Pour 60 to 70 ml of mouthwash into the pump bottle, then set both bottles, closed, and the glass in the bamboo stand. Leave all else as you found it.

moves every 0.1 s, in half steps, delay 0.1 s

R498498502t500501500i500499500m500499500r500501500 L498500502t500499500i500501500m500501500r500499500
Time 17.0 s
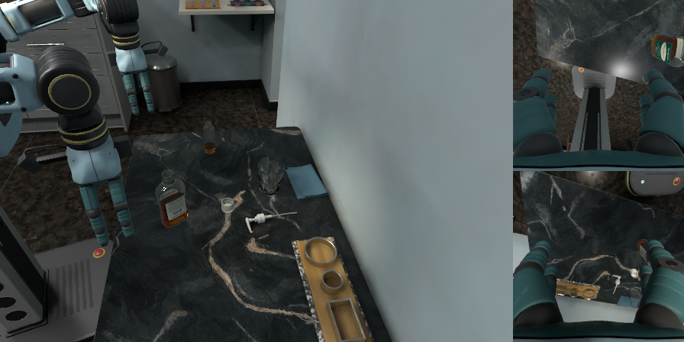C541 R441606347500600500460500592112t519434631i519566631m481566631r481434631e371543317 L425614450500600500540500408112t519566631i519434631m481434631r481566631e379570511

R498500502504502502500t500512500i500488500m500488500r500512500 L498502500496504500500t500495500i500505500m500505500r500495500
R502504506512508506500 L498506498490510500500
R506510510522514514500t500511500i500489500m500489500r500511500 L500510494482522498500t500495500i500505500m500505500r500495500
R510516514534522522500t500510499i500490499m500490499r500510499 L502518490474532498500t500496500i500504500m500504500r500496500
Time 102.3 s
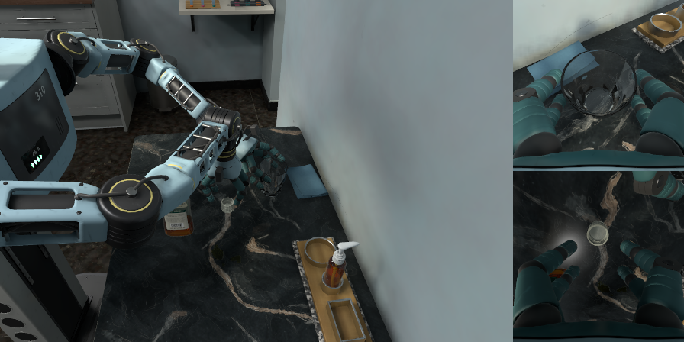C541 R483662411501600500598499481051t519467631i519534631m481534631r481466631e450604341 L514663435575553462454500411082t519549631i519451631m481450632r481550631e415609501

R500534498500486502500t500502500i500497500m500497500r500502500 L506496500498528500500t500488500i500512500m500511500r500488500
R500544498500486502500t500506499i500490499m500491499r500510498 L504494502500516500500t500501500i500499500m500511500r500488500
R498544498500490500500t500499501i500501501m500501501r500499501 Lt500499500i500502500m500500499r500499500
R498536498 Lt500492500i500513500m500509500r500492500
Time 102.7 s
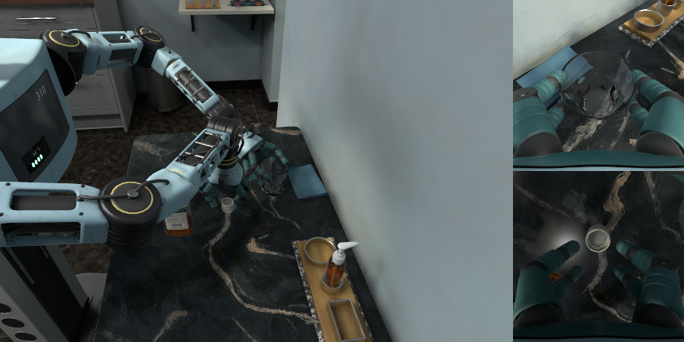C541 R483669410499600500599501489041t519471630i519528630m481528630r481472630e449606342 L515663435568553450441500419075t519544631i519453631m481457632r481540631e419601501

R496528498r500496501 Lt500484499i500524499m500519498r500482498
R498522496i500502500 Lt500480498i500530497m500527497r500475496
R498514498
R498506498
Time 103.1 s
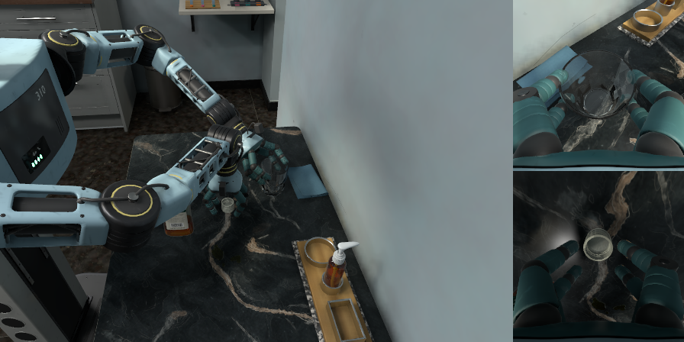C541 R483674410500600500599500490046t519469631i519531631m481531631r481469631e448608343 L515663435568553450441500419072t519543631i519455631m481458631r481539631e420600501

hold
hold
hold
hold
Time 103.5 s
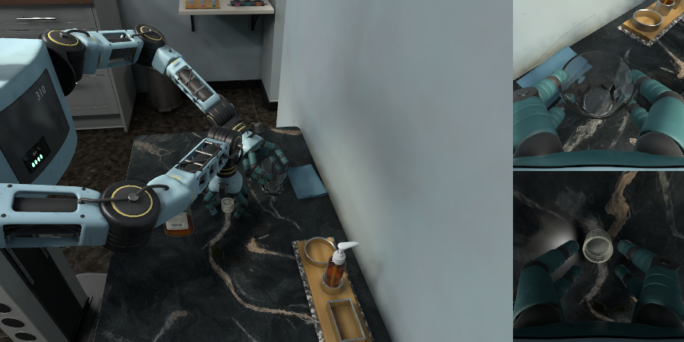C541 R483675410500600500599500490046t519469631i519531631m481531631r481469631e448609343 L515663435568553450441500419072t519543631i519455631m481459631r481539631e420600501

L498498496
R498498496 L496496494
hold
hold
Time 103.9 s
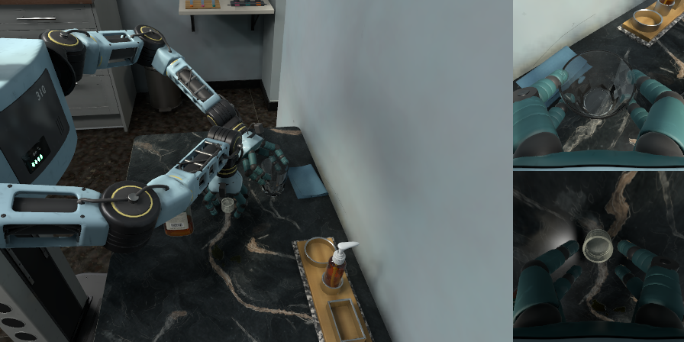C541 R483675410500600500599500490046t519469631i519531631m481531631r481469631e448609343 L515663435568553450441500419072t519543631i519455631m481459631r481539631e420600501

hold
Rt500506500i500494500m500494500r500506500 L498498498
R498498500500498500500t500512500i500488500m500488500r500512500
Rt500512500i500488500m500488500r500512500 Lt500482498i500527497m500524497r500477496
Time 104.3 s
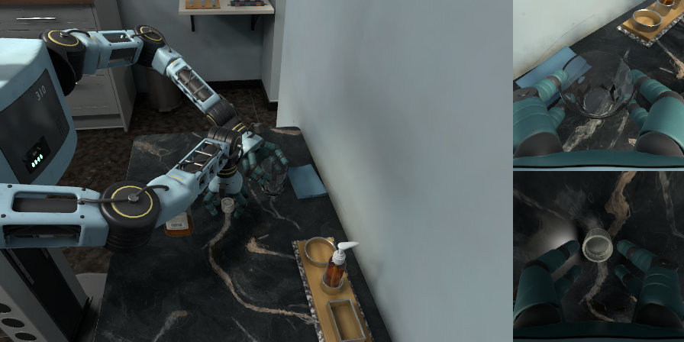C541 R483675410500600500599500490042t519471631i519529631m481529631r481471631e448609343 L515663435568553450441500419072t519543631i519455631m481459631r481539631e420600501

Rt500504499i500495499m500495499r500505499
Rt500507497i500488496m500490496r500510496
R496498498t500512495i500480492m500483493r500517493
R496486498t500515495i500477491m500481492r500519492
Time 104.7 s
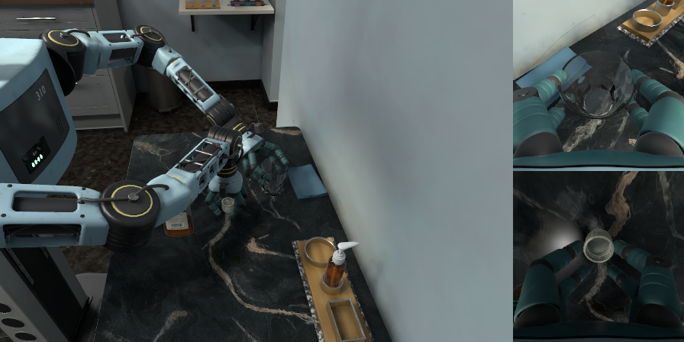C541 R483674410500600500600500491030t519477631i519523631m481518630r481482630e448609343 L515663435568553450441500419072t519543631i519455631m481458631r481539631e420600501

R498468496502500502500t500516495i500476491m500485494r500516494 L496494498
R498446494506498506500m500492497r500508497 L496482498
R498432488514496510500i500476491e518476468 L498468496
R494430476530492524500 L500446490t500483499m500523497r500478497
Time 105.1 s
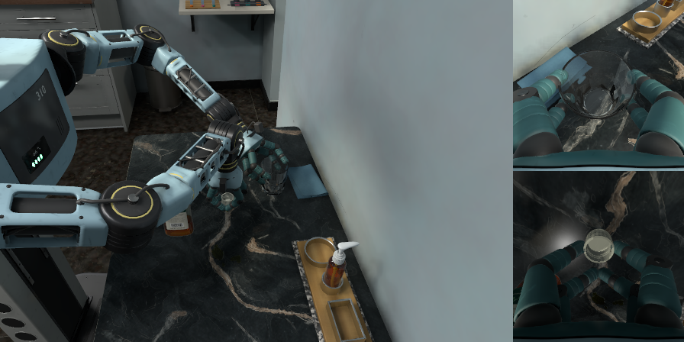C541 R483668410498600502600502491028t519478631i519523631m481506626r481494626e449607341 L515661435568553450441500419072t519543631i519455631m481458631r481539631e420600501

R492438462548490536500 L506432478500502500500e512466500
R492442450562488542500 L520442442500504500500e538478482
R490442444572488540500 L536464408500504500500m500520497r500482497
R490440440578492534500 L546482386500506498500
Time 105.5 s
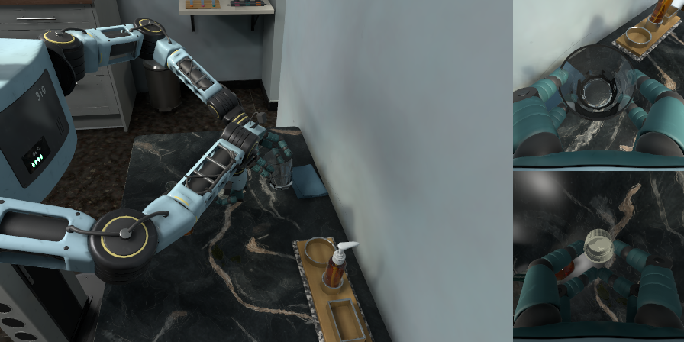C541 R481657405478593530597523501028t519479631i519523631m481506626r481494626e451608327 L517652429567553449440500420071t519542631i519455631m481462631r481535631e421595501

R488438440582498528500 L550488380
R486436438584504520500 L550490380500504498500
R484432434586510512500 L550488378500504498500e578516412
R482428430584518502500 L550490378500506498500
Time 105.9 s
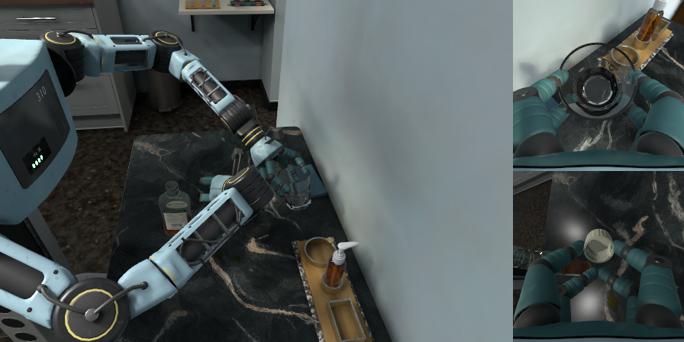C541 R479645395465563569593533517028t519479631i519523631m481506626r481494626e444618307 L527650408566553447437500422071t519542631i519456631m481462631r481534631e435599490

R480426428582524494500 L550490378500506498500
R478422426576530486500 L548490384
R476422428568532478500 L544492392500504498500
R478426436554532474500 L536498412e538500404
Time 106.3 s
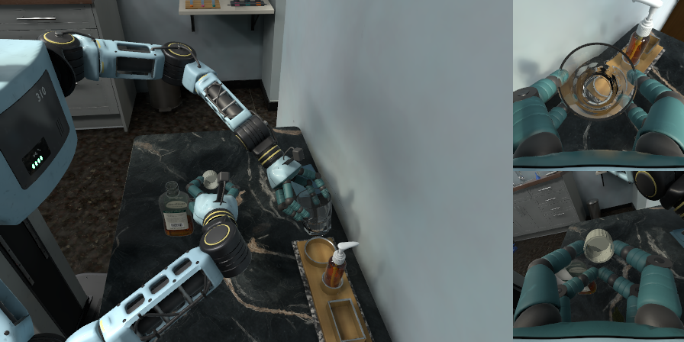C541 R476631383480524595597519515028t519479631i519523631m481506626r481494626e427629291 L536649386564553445435500424071t519542631i519456631m481462631r481534631e447600473

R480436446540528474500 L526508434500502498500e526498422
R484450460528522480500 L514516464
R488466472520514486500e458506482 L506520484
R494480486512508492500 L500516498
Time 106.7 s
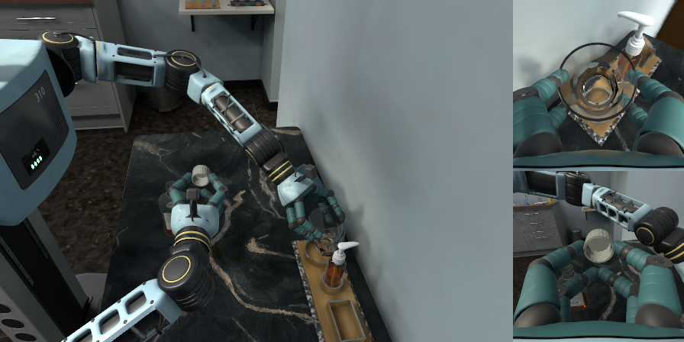C541 R474620374498503600600503501028t519479631i519523631m481506626r481494626e411634282 L541651375563553444433501425071t519542631i519456631m481462631r481534631e453600459

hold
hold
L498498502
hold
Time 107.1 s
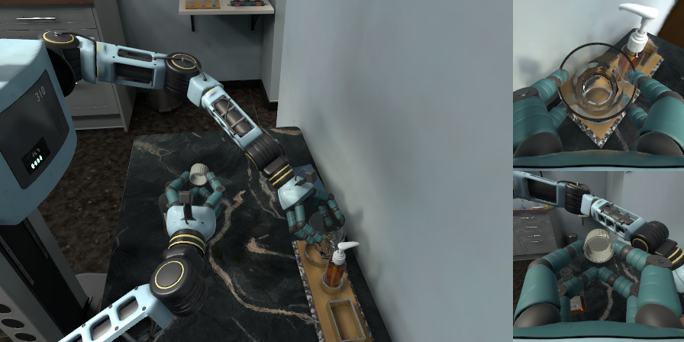C541 R474618373501500600600500499028t519479631i519523631m481506626r481494626e408634280 L541652375563553444433501425071t519542631i519456631m481462631r481534631e453601457

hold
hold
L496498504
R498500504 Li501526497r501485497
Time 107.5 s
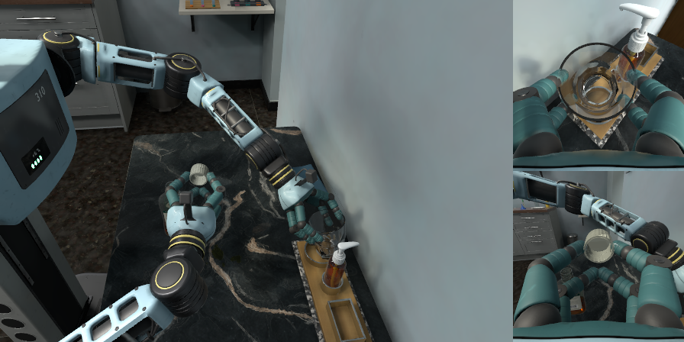C541 R474618373501500600600500499028t519479631i519523631m481506626r481494626e408634281 L541653375564553444434501425071t519542631i519456631m481462631r481534631e453601457

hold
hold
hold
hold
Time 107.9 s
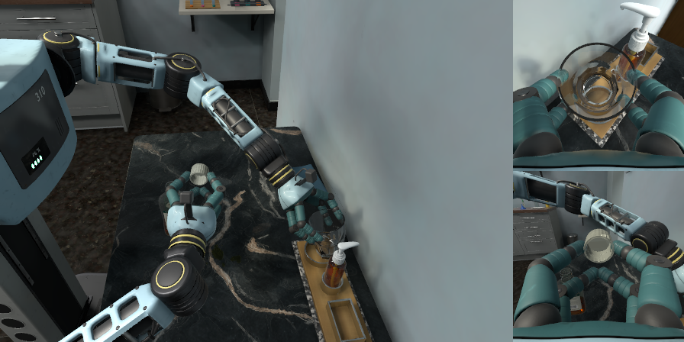C541 R474618373501500600600500499028t519479631i519523631m481506626r481494626e408634281 L541653375564553444434501425070t519542631i519456631m481462631r481534631e453602457

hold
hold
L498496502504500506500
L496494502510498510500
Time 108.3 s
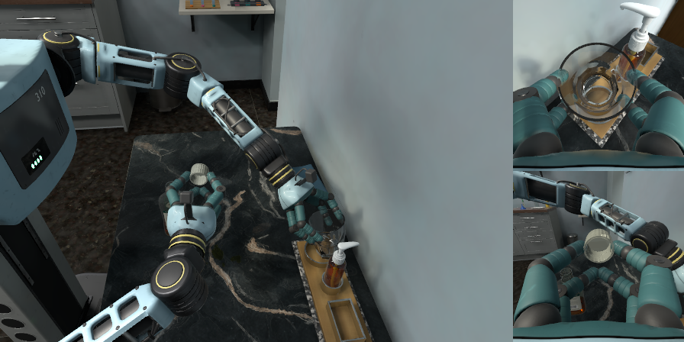C541 R474618373501500600600500499028t519479631i519523631m481506626r481494626e408634281 L541653375563553444434501425070t519542631i519456631m481462631r481534631e453602457

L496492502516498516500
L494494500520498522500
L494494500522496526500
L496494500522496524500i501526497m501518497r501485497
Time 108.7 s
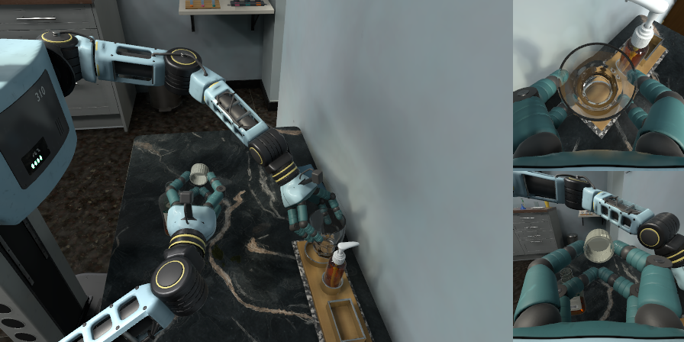C541 R474618373501500600600500499028t519479631i519523631m481506626r481494626e408634281 L541652376558565451435501424070t519542631i519456631m481462631r481534631e454597454

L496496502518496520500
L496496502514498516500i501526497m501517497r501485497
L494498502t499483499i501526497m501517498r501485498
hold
